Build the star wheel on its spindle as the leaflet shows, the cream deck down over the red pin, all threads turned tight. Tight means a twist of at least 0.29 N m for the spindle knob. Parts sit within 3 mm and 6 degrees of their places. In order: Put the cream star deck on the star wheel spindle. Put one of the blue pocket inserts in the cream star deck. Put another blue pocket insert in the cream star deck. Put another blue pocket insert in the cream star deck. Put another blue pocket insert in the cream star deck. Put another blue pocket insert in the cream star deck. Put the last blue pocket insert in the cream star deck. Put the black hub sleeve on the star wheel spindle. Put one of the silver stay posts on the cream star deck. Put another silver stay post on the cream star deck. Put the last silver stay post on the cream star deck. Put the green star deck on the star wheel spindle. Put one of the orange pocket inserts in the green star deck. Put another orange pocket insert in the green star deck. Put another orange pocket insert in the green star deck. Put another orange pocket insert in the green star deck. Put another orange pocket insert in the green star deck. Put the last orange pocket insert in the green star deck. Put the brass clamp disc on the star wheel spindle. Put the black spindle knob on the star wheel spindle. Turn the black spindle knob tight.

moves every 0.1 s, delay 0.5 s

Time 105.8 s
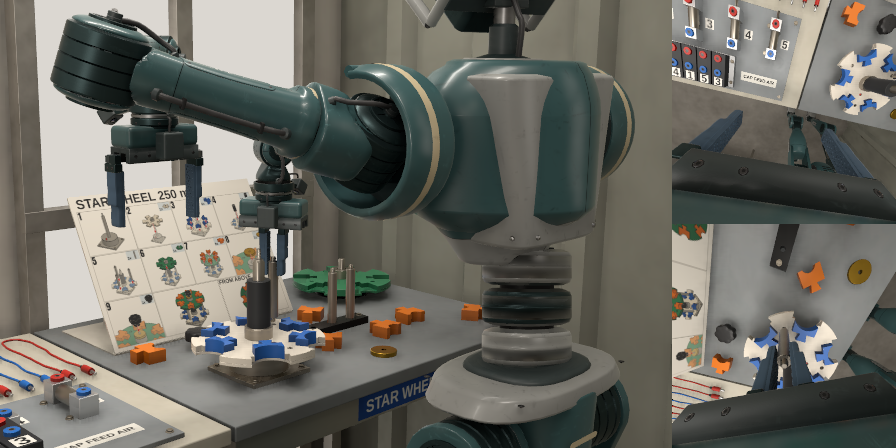C511 R473595637500600500597500474017e545534655 L437557558500600500571500571110e439503482

R500506500
R500504500
R500502500
R500502500500500500514
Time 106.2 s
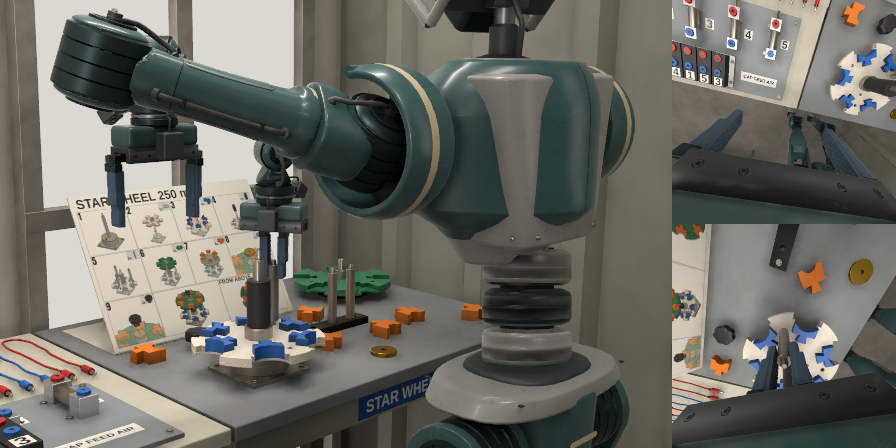C511 R473596637500600500597500475017e545535655 L437557558500600500571500571110e439503482

hold
hold
hold
hold
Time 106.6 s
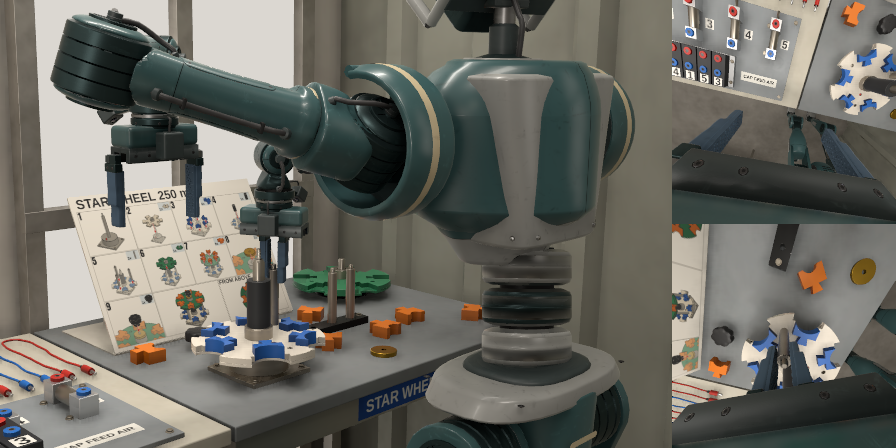C511 R473598637500600500597500474017e545536654 L438557558500600500571500571110e439503482

hold
hold
R500499500
R500494500
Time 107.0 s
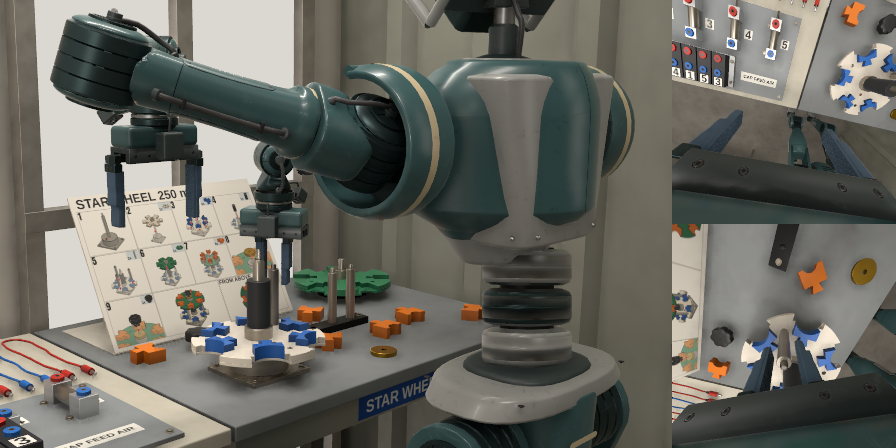C511 R473598637500600500597500474031e545536654 L437557558500600500571500571110e439503482

R500487500500499500500
R502478504500497500500
R506472510500493500500
R514473523500485500500
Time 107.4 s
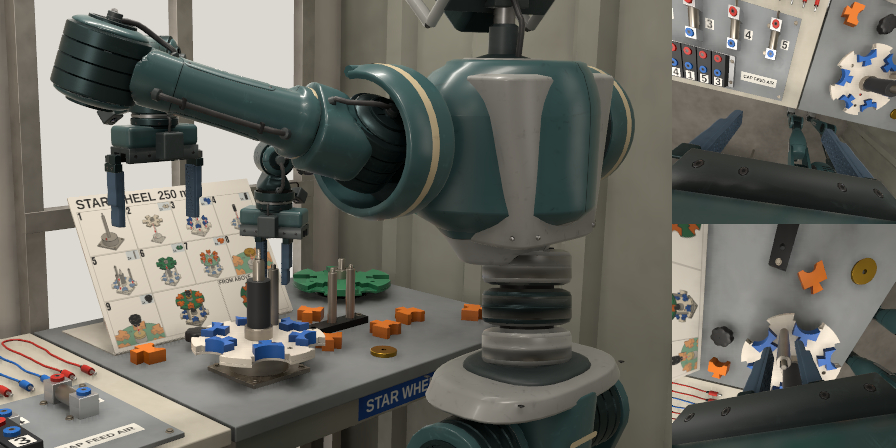C511 R473598637500600500597500474031e545536654 L437557558500600500571500571110e439503482

R522480534500476500500
R529492546500467500500
R533501553500462500500
R535508556500460499500
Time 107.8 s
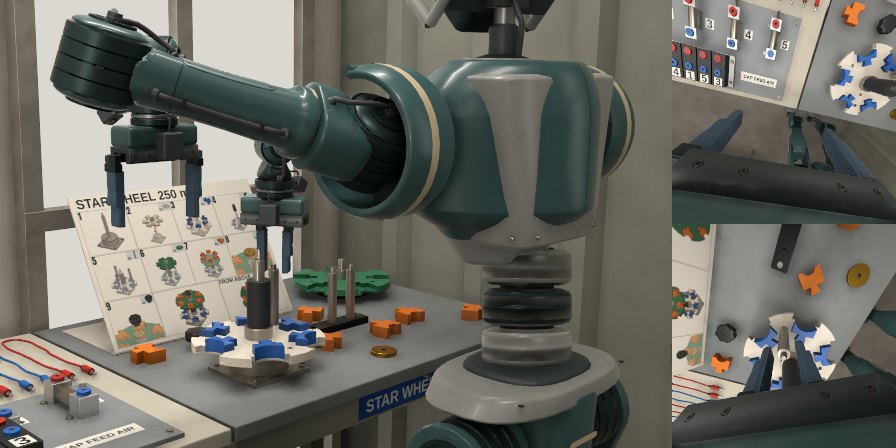C511 R474590639500600500598500479031e547532656 L437557558500600500571500571110e439503482

R534512554500461499500
R529515546500466500500e527501508
R522517536501473500500
R513515522501483500500
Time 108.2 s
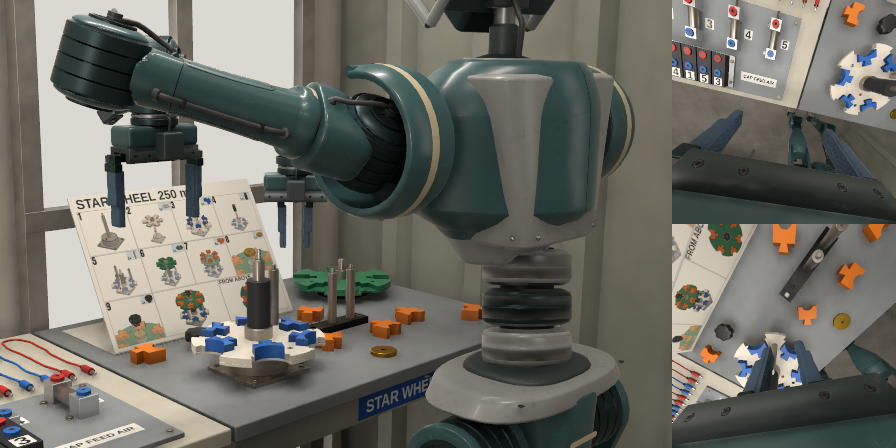C511 R485585656499600500598501522031e559529663 L437557558500600500571500571110e439503482

R506512511500492500500
R502506504500497500500
hold
hold
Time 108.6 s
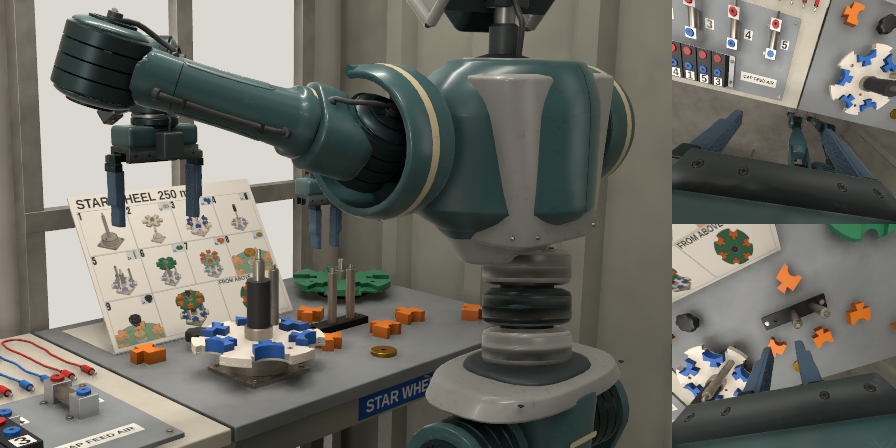C511 R497591676500600500576500565031e571530667 L438557558500600500571500571110e439503482

hold
hold
R500505500
R500511501
